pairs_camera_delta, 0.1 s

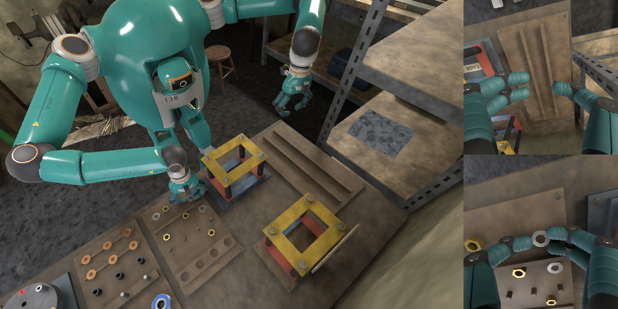R -143 151 778, 5 60 80, 88 -40 25, 17, tips 0 -19 129, 12 15 130, -12 16 130. L 201 -146 759, 5 61 79, 92 -34 20, 27, tips 0 23 129, 12 -22 130, -12 -22 130. Base. Camera 705, -5 -60 -80

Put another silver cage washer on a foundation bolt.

R: position x=+0 y=+0 z=+0 grip=-15 thumb thumb_x=+0 thumb_y=+4 thumb_z=-2 index index_x=+0 index_y=-4 index_z=-1 middle middle_x=+0 middle_y=-4 middle_z=-1 | L: position x=+0 y=+0 z=+0 thumb thumb_x=+0 thumb_y=+0 thumb_z=+1 index index_x=+0 index_y=+0 index_z=+0 middle middle_x=+0 middle_y=+0 middle_z=+0
